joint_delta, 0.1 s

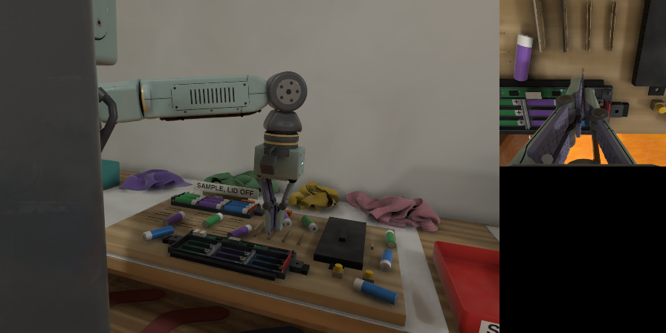R joints -41 97 81 109 81 96 116, 680 -111 83, 1 0 -100, -9 -100 0, 1. Torso joints 618. Base. Camera 66 -214 316, 95 25 -20, 26 -96 5

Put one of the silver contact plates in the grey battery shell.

R441489484582488508476499
